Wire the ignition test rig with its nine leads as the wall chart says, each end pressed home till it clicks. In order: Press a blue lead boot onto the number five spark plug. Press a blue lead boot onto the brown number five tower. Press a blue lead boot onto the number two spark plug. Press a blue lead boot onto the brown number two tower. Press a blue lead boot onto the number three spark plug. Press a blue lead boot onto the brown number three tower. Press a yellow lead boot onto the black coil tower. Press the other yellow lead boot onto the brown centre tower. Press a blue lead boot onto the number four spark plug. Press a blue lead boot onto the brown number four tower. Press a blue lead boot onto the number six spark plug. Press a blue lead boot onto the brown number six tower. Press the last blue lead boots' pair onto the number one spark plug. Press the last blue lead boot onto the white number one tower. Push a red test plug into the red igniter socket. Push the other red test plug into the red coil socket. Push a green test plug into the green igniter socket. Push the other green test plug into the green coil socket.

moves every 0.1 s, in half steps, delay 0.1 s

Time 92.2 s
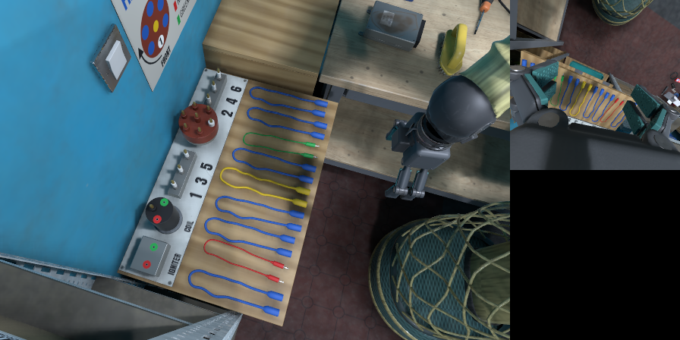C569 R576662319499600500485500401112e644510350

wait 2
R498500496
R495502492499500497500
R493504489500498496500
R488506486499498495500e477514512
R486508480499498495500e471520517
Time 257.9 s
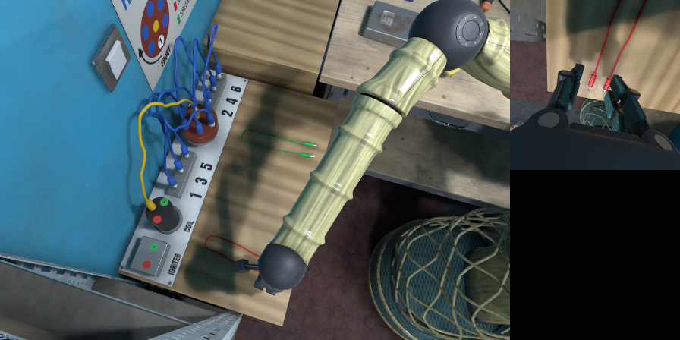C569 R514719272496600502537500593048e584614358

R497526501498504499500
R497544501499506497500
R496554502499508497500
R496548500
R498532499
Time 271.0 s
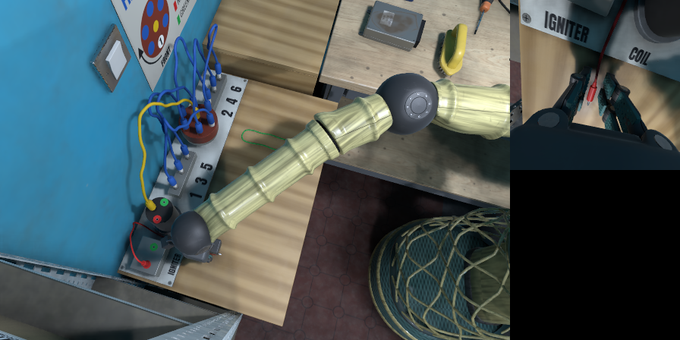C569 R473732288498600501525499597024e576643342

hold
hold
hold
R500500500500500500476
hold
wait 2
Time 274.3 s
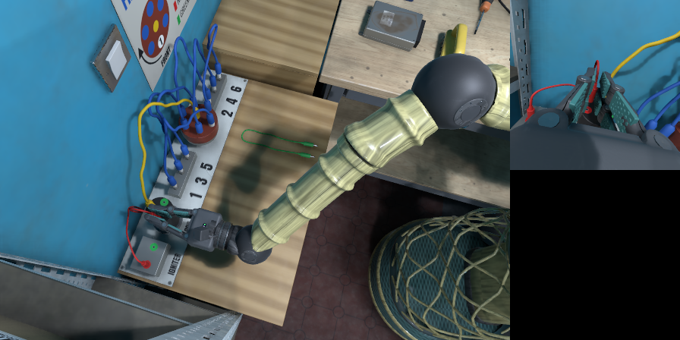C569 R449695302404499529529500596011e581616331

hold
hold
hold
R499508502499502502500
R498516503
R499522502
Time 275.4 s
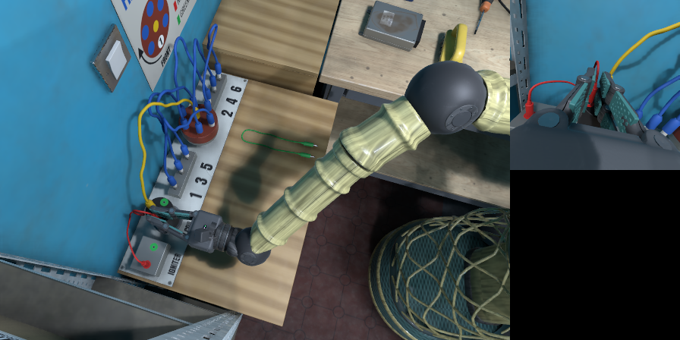C569 R449699302404499530530501596011e580620331

hold
R499508502
R499512502
R499520502
R499526502
R497522501
R497510501
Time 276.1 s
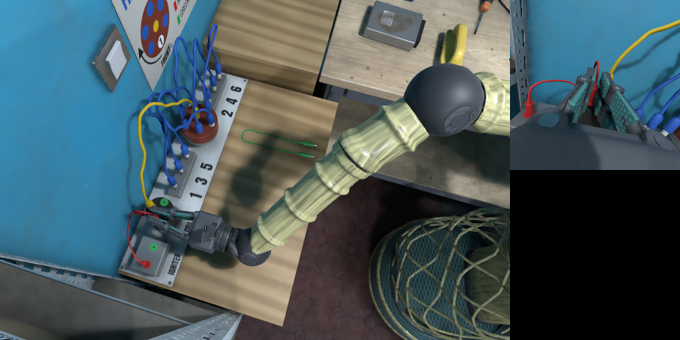C569 R449700302405498530530501596011e580622331

R497506501
hold
R499506502
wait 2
R499504502
R499502502
R499500502
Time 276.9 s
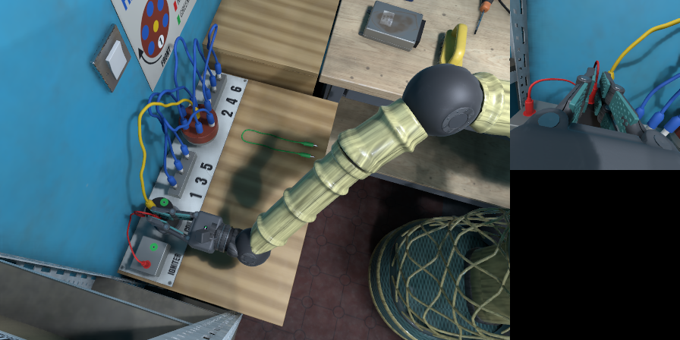C569 R449701302405498530530500595011e580621331

R499498502
hold
hold
R499498502500502500510
R499498502500502500509
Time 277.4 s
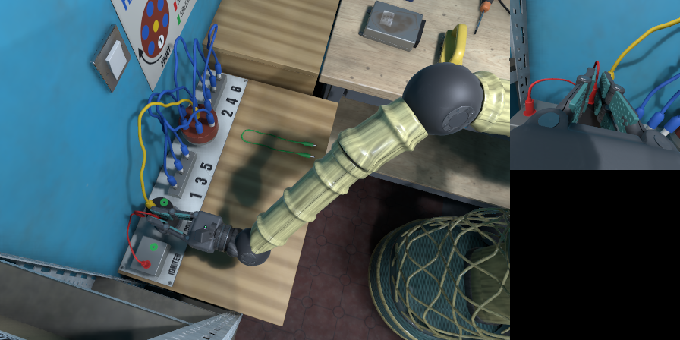C569 R449701302405499530530501595011e580621331

hold
hold
R507498497
R513496494
R529490492e508474495
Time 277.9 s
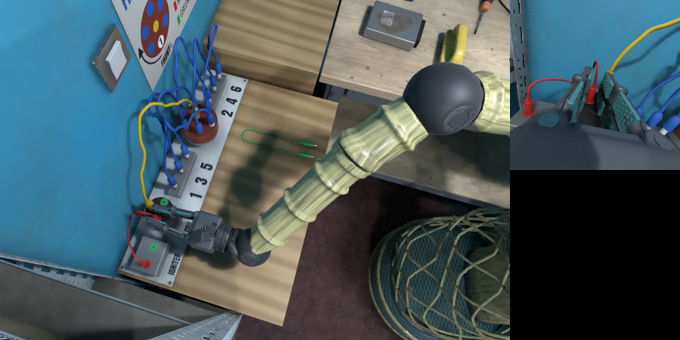C569 R449700302405499530530501595020e580621331

R544486489499500497500e512460496
R559484484497500489500e519442507
R567484482494500475500e525426520
R570484482492500460500e533412530
R572486481487500448500e540408538
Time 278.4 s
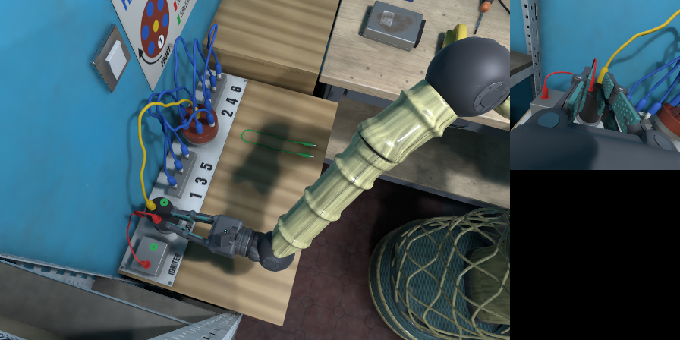C569 R463697298405512530530500595020e584608332

R566488484487500448500
R550490486489500456500
R530496490492500471500
R513498494497500486500
hold
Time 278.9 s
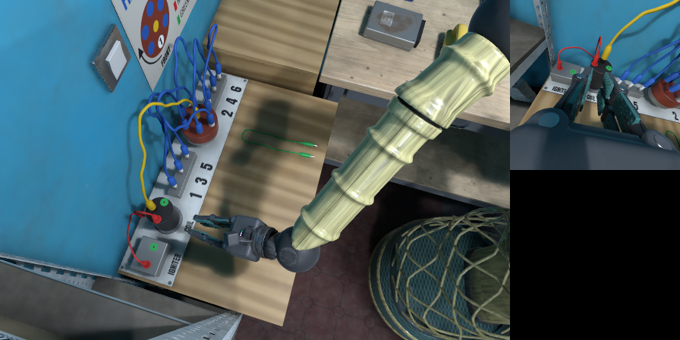C569 R476695295416547527530499595020e592591340

hold
hold
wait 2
R502500504499500497500
R504502512500502496500
R506502525500504496500
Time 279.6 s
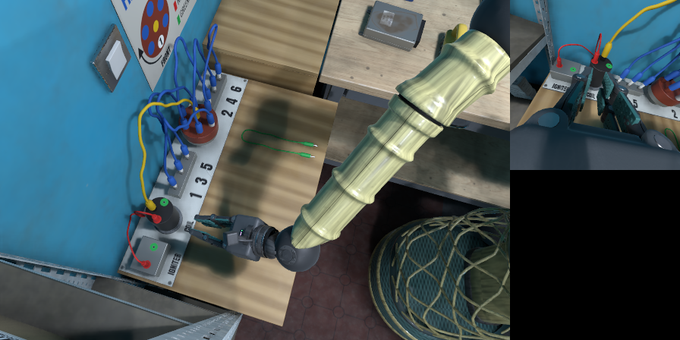C569 R477695295417549527530498595020e593590341

R508506533501504494500e500502531
R512506542501506491500e500504542
R515508552501508487500e503504549
R520510556502508485500e506502553
R524514561500508484500e505504557
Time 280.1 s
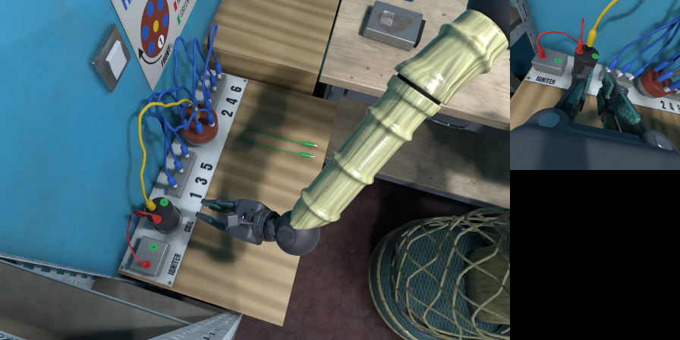C569 R480697306423555532535495594020e593590349

R528516566500508481500e507504565
R532516571499508478500e510508572
R538518572498508476500e514508574
R544520574499508474500e516512578
R548518571498506473500e518512581
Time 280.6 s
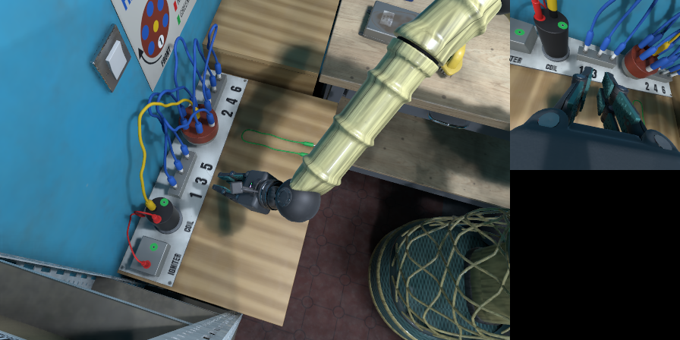C569 R491702326439571537540488591020e597592371

R552520569496504472500e522514583
R555520568494504471500e525516583
R558518563493502470500e527520582
R561516558490500470500e532520582
R563514555490498470500e533520581
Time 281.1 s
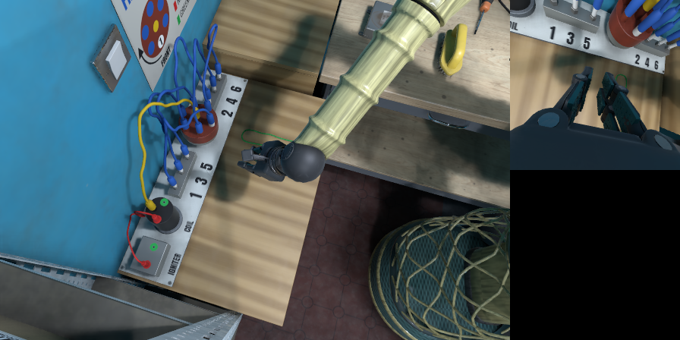C569 R505707342458585533539484591020e603595389

R563512547489498472500e535522577
R561510542486496473500e535524573
R560510536485496475500e537524569
R558506531486494477500e536522564
R556504527487494478500e535524559
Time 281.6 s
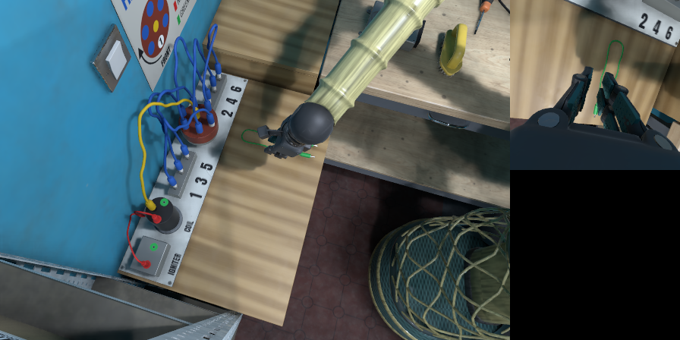C569 R522710353479596520532487594020e614601410

R551502524486494480500e535522554
R547502519485492482500
R542500516488494486500
R535498512488494488500
R528498508490494489500
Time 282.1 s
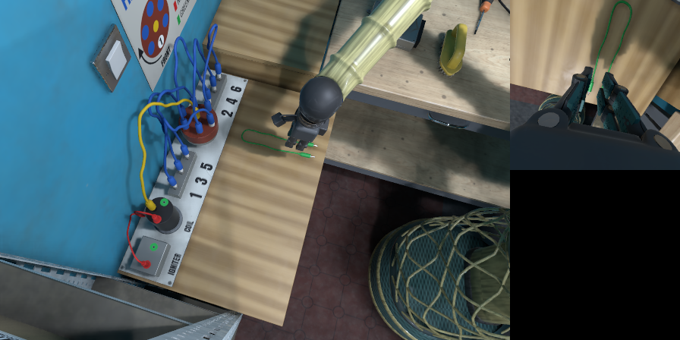C569 R535711358493599507524495597020e623606423

R524498507491496492500
R517498506494498494500
R510498503
hold
R501500498498500499500
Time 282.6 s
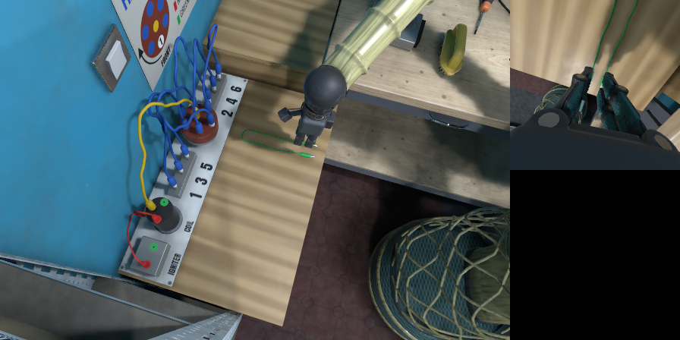C569 R539710359498600501521500598020e628609428

hold
R502500501500500500500
R500500500500500500528
R500524496502500501500
R503556495502498504500
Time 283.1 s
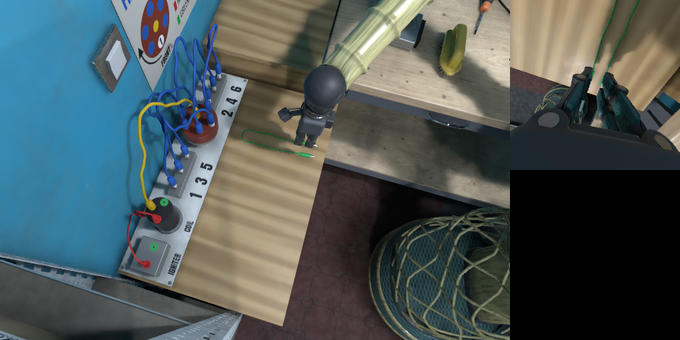C569 R540712359498600501521500598032e627609428

R502554497502498504500
R501524498
R501502498
hold
hold
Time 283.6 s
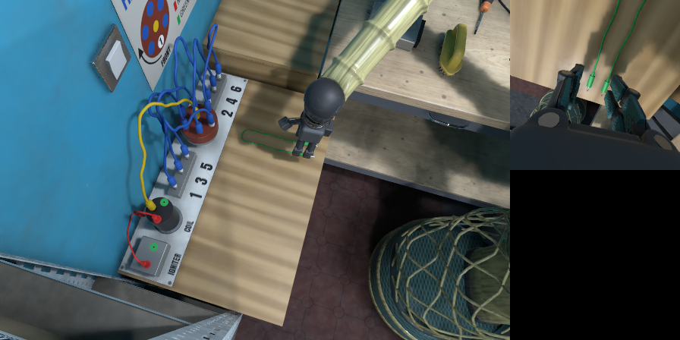C569 R540719359496600502521499598048e625612428

hold
R501500498
R501500498
hold
R501500498
R502500497
hold
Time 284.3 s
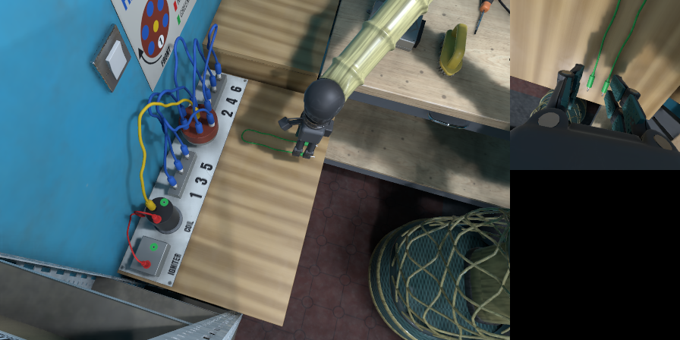C569 R540720359496600502521499598048e625612428

hold
R498512499500502500476
R499526497
R498544496499502497500
R498552496499502497500
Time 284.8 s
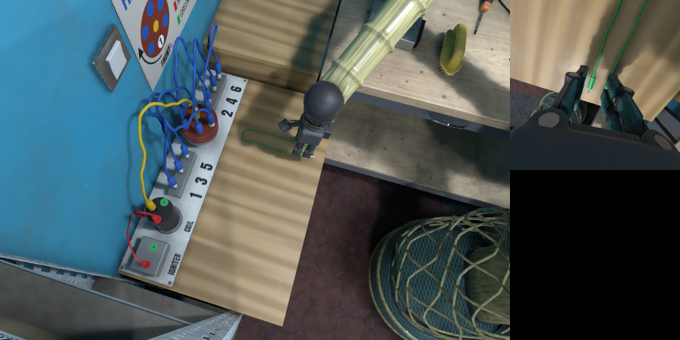C569 R540722358496600502521499598024e624613427

R499546497499502497500
R499532497
R501516498
R501506498
hold
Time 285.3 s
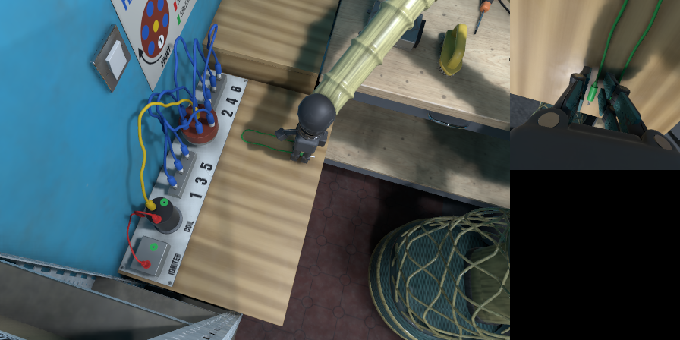C569 R540733358498600501523499597024e620617426

hold
hold
hold
R500500500500500500476
hold
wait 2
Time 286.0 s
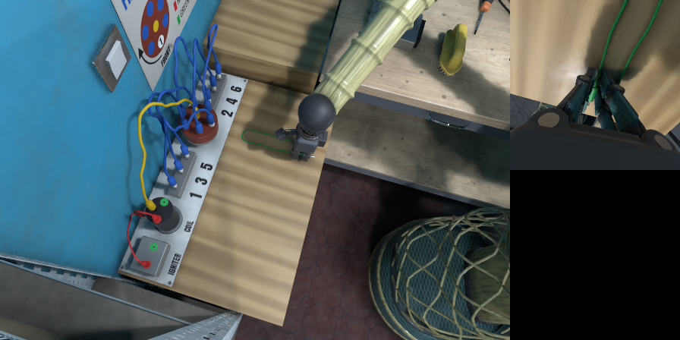C569 R540733358498600501523499597011e620618426

R499496497
R499476497501500503500
R496452495500500507500
R484436488505500526500e523464505
R471434478510502546500e523452497
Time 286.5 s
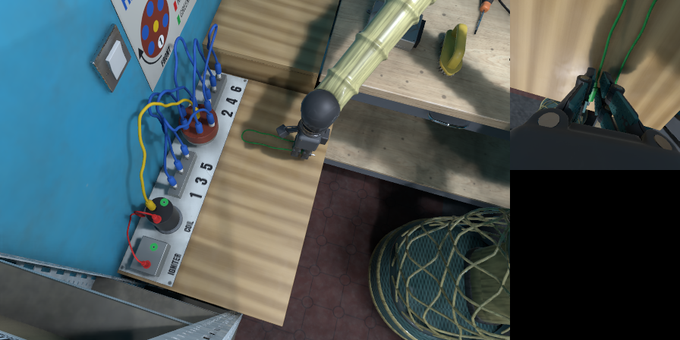C569 R539726357493600502523500597011e622615426

R463434468513502559500
R461438464514502565500e506420459
R465444465514500565500e495412439
R470448465514500562500e489446453
R472452465513500564500e479498478
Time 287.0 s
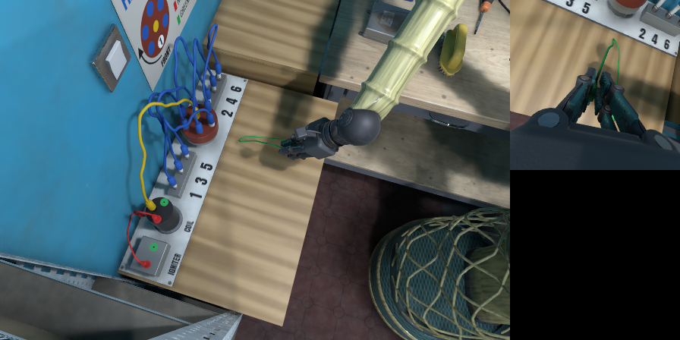C569 R529710350443581515524499597011e625597419

R471456466513500567500
R469456462513500567500
R466458456514502565500
R463466449512502561500
R457476444510500553500
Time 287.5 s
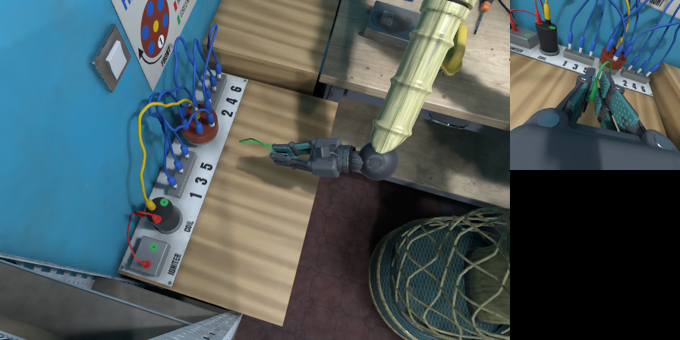C569 R520698340409535524525499597011e615602412

R454486437509500543500
R449492429509502536500e428538410
R442498423505502526500e434534404
R434504416504502516500
R432508412502502508500
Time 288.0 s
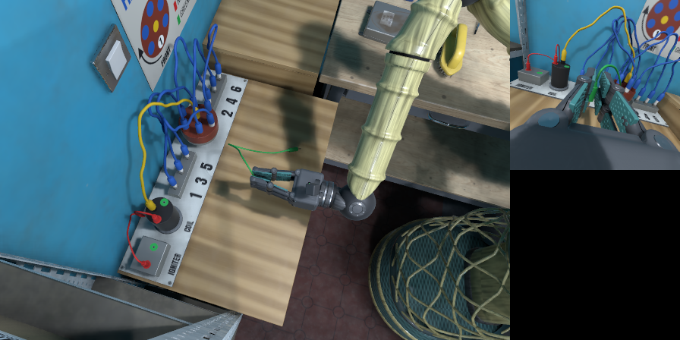C569 R505695322403502526526500597011e596613392

R430512408501502503500
R427514404
R425514403500502500500e462536404
R427514404e468534403
R428514407
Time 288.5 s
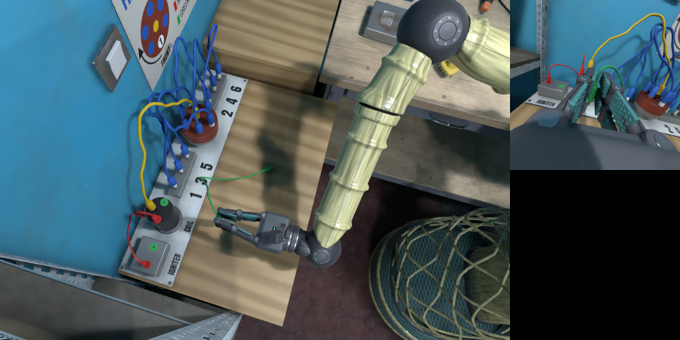C569 R485698298404499529529500596011e584623368

R427516420501500498500
R422520439
R421524464500500500500
R419528491
R419530510
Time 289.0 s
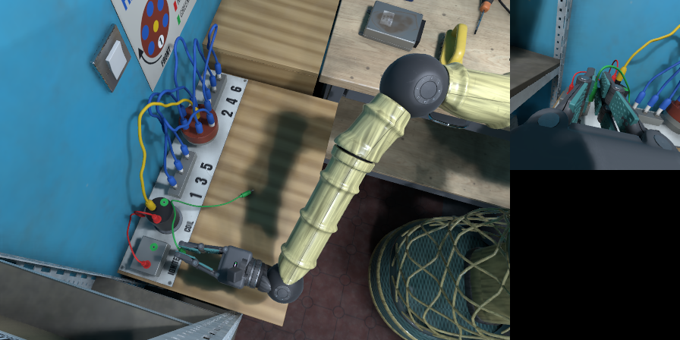C569 R461703283405499530530500595011e577638345

R420532519
R431532521
R446530516
R466522510
R484510507
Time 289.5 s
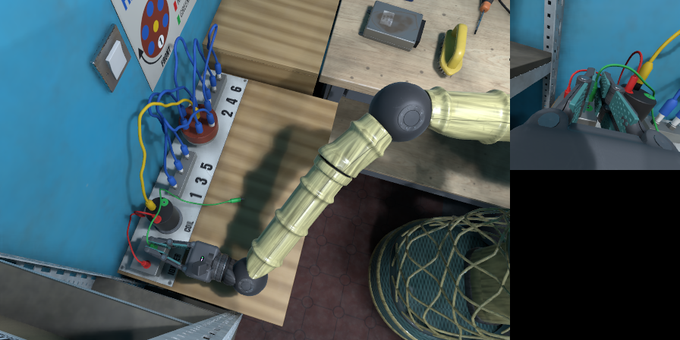C569 R446710287404499529529500596011e575648341

hold
hold
hold
hold
hold
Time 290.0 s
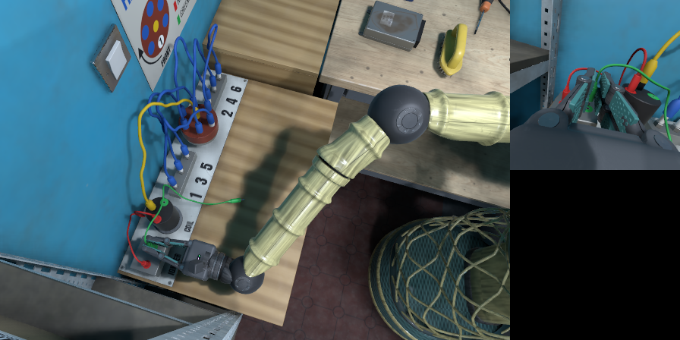C569 R445711287404499529529500596011e575650340

hold
R499500502
hold
hold
hold
hold
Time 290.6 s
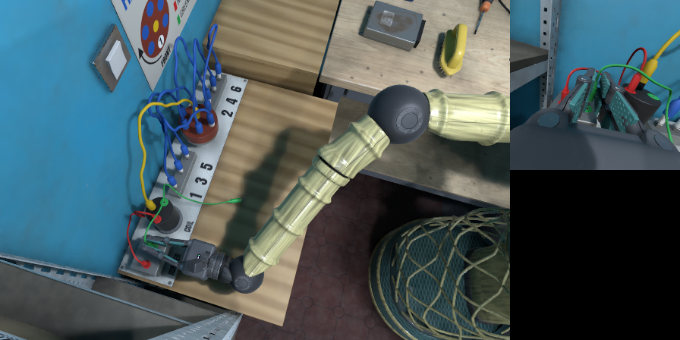C569 R445711288404499529529500596011e575650340

hold
hold
R499506502500502500500
R498514503
R499520502
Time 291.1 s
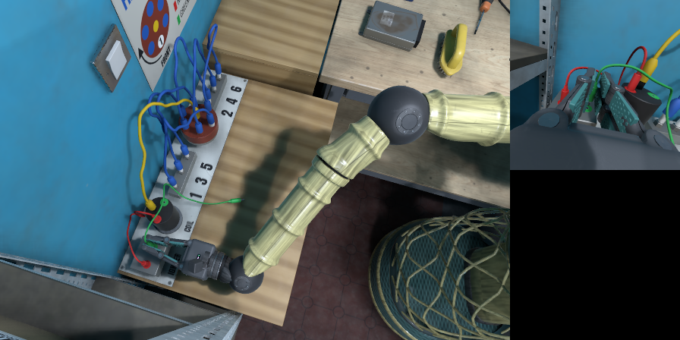C569 R444712288405499530530500595011e575650340

R500518500
R500512500
hold
hold
hold
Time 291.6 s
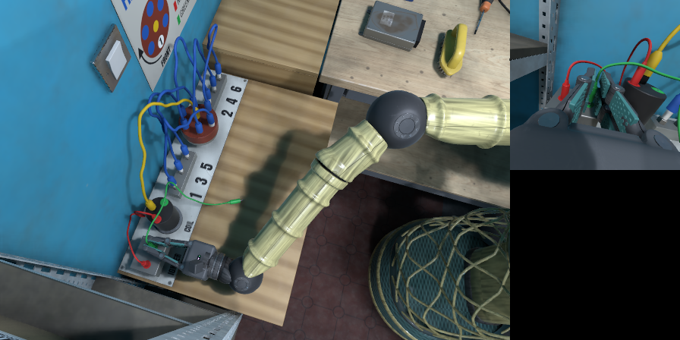C569 R444714288405499530530500595011e575653339

hold
hold
R500510500
R500516500
R500524500
R499526502
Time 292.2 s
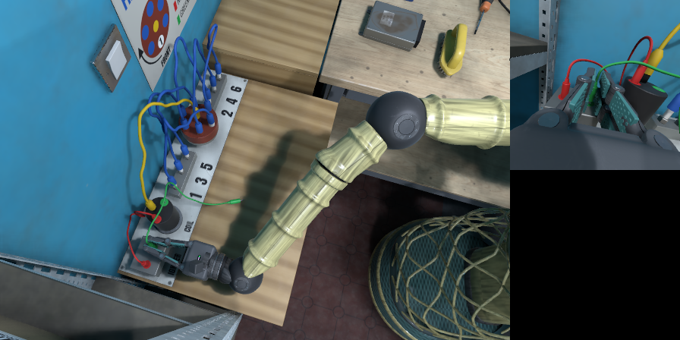C569 R444715288405498530530500595011e575654339

R499520502
R499510502
R499504502
Re498492496
hold
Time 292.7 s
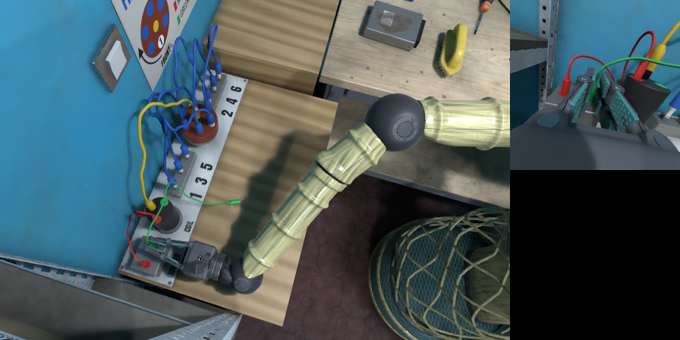C569 R444717288405498530530500595011e575655339

hold
hold
R499500502
R499498502
R499496502
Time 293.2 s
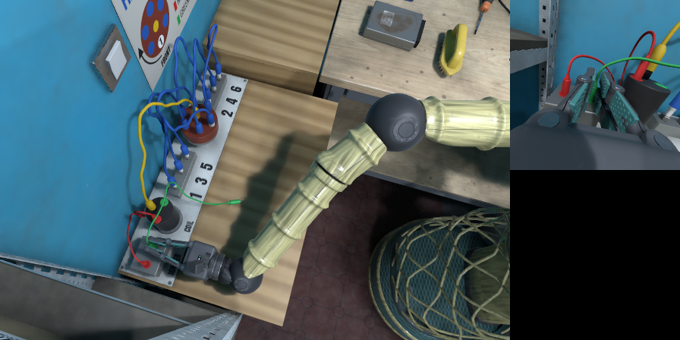C569 R444717288405499530530500595011e575654338

hold
hold
hold
R500496500500500500510
R502496501500500500509
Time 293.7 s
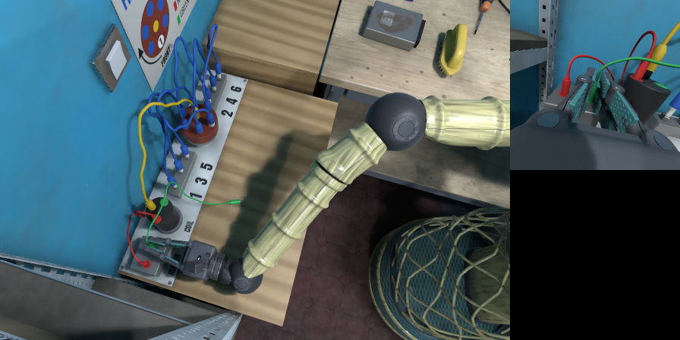C569 R444717288405499530530500595011e575653338

hold
hold
R501500498
R512498496
R530492493
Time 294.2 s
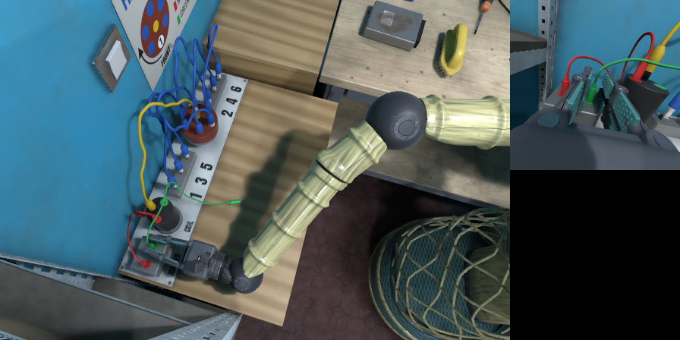C569 R445716288405499530530500595020e575653339

R550484491499500497500
R566476491497502489500
R581470502492502474500
R592466511490500459500
R600462521487500448500
